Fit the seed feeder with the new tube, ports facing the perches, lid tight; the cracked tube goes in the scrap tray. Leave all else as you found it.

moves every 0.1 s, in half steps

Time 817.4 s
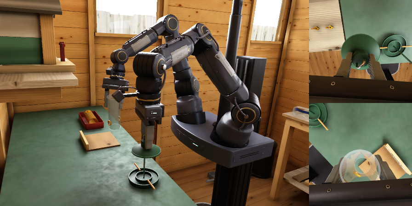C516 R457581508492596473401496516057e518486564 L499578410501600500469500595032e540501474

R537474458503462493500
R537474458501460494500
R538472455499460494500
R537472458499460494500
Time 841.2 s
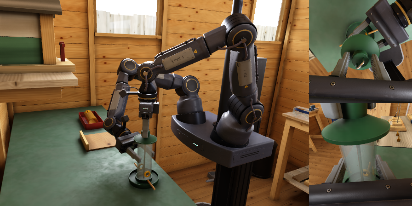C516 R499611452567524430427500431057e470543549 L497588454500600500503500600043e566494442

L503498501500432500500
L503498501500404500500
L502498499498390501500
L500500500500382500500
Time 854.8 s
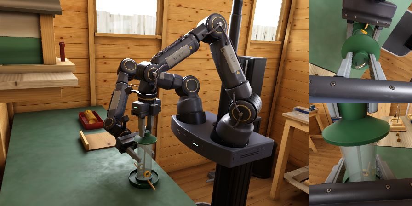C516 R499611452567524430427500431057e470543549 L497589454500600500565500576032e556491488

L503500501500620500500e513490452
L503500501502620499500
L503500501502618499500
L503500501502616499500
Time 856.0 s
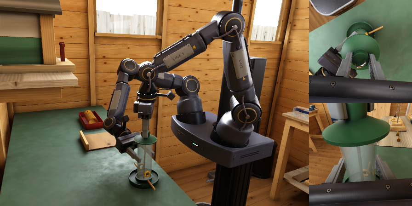C516 R499611452567525430427500431057e470543549 L497589454500600500481500402032e563489462

L503500501500618500500
L503500501500616500500
L503500501500618500500
L503500501500620500500
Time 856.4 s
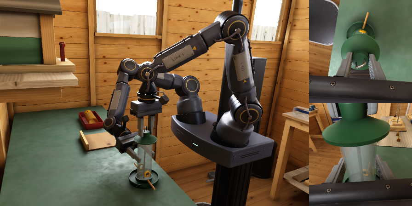C516 R499611452567525430427500431057e470543549 L497589454500600500415500447032e564490455

L503500501500620500500
L503500501500618500500
L503500501500618500500e502508480
L503500501500620500500
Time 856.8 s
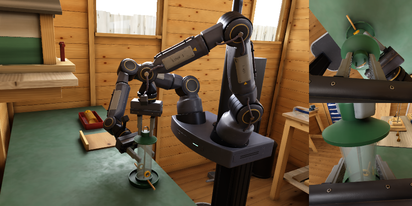C516 R499611452567525430427500431057e470543549 L497589454500600499404500528032e565491450

L503500501500618500500
L503500501500616500500
L503500501500618500500
L503500501500616500500
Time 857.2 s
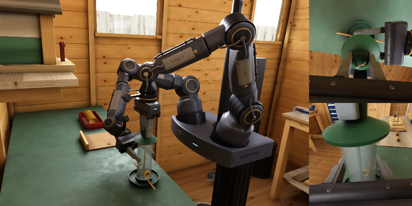C516 R499611452567525430427500431057e470543549 L497589454499600500455500589032e566493445

L503500501500610500500
R501508502 L500500500500596500500
L498498501500562500500
Le498508485
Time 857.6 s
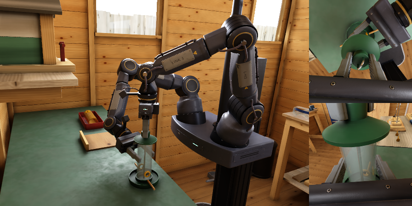C516 R499611452566525429427500432057e470543549 L497589454500600500507500600032e566495440

hold
hold
R501508502501498502538 L501498502500504500528
hold
hold
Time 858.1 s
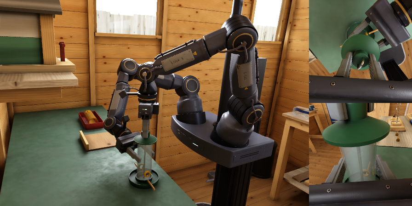C516 R499611452566525429427500432057e470543549 L497589454500600500508500600037e566496439

hold
hold
hold
hold
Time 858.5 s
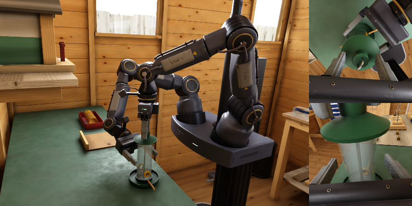C516 R499613452566525430427500431095e470543549 L497589454500600500509500600060e566496439

L503500501
L503498501
R497498507 L503492501
R490498514 L503484501
R478496528 L503468501499498503500
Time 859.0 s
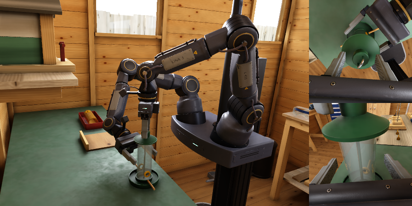C516 R498612453566525430427500431095e470543549 L497588454500600500509500600060e567495439

R467494537 L504456502500496504500
R455486549 L508448505500492507500
R447478559 L512450504499488510500
R443470564 L518458506499482517500
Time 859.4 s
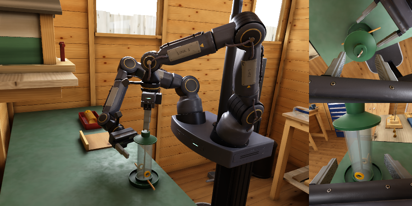C516 R489610462566525430427500431095e469540556 L498578455495600500504501600060e573492441

R442464562 L523466507499478522500
R451462554 L525470506499474524500
R463468542 L525474506498474523500
R475478528 L522478505499476522500
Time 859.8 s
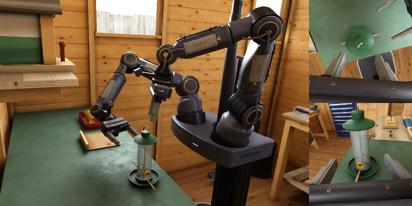C516 R479603474566525430427500431095e471535564 L503572456479598496487501599060e587487445

R486486516 L519480504500480519500
R497494507500500500500 L514484503499484513500
R499496503 L511490503498490508500
L506496501500496504500
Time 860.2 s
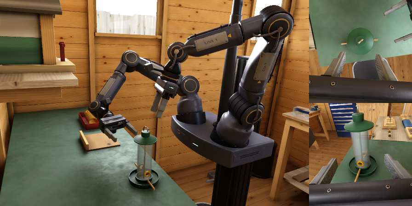C516 R477601476566526430427500431095e471534565 L505569456470595493475500597060e595486448

L504498500
hold
hold
hold
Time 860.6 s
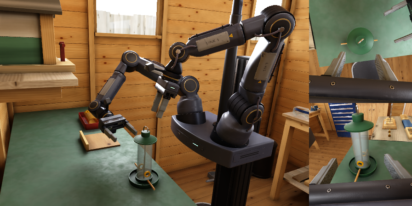C516 R477601476566526430427500431095e471534565 L506569456469595493475499597060e596486448

hold
hold
hold
hold
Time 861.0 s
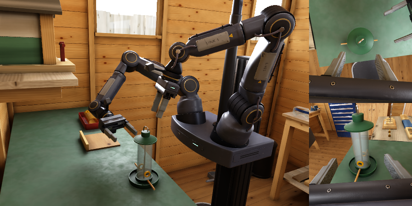C516 R477601476566525430427500431095e471534565 L506569456469595493475499597060e596486448

hold
hold
hold
hold
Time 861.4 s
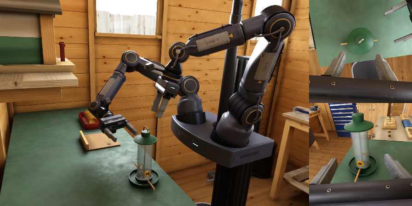C516 R477601476566525430427500431095e471534565 L506569456469595493475499597060e596486448

done
